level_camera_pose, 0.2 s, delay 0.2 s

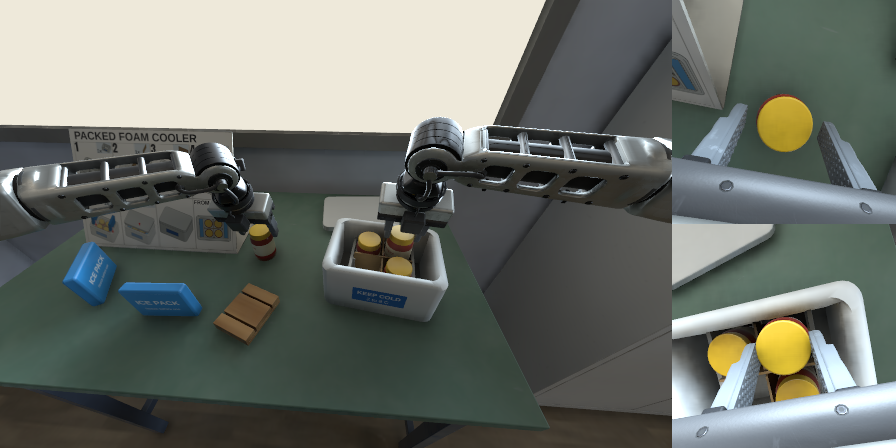R 135 304 337, 7 94 32, 98 0 -21, 47. L -185 353 401, 3 93 35, 100 0 -8, 68. Base. Camera 439, 0 64 77, 100 0 0
R534576334507594532598500479047 L454588350503593535600500492068 B500500500

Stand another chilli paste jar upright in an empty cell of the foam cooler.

R534584334507594533598500479037
